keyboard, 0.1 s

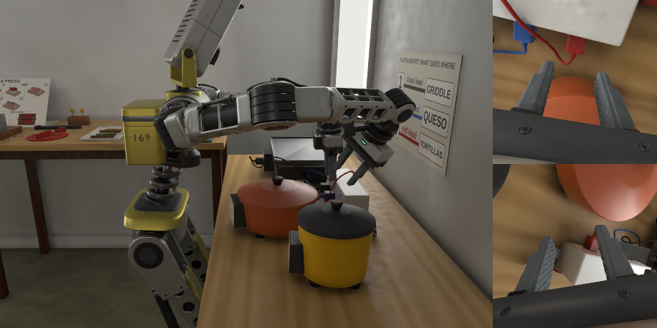R 241 312 945, -38 84 38, -50 -53 68, 44. L 236 363 1091, 6 100 0, 1 0 -100, 44. Base. Camera 504, 0 29 96, 100 1 0

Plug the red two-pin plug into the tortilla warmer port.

R> d4 f4 w1 q2 l1 x10
